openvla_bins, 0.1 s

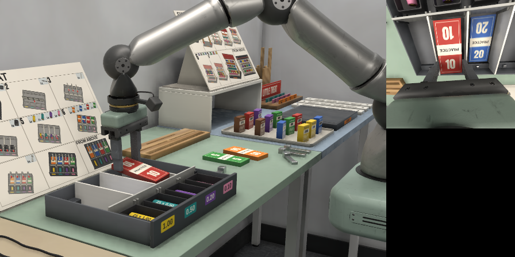R -148 73 1194, 2 96 29, -50 26 -83, 55. Base. Camera 415, 2 -97 -22

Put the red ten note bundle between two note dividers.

128 128 128 128 128 128 105 128 128 128
